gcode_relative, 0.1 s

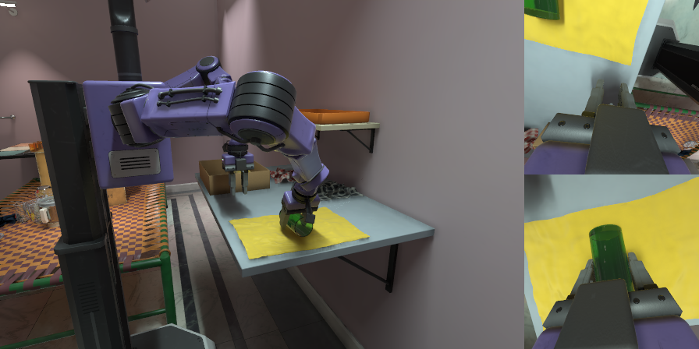R 466 -178 824, 5 49 -87, 100 -10 0, 59. L 338 -30 898, 0 0 -100, -100 5 0, 29. Base. Camera 82 -882 1191, 36 90 -26, 93 -37 -1

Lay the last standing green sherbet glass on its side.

T1 G91 G1 X0.0 Y0.0 Z0.0 A0.0 B0.0 C0.0 S53.4
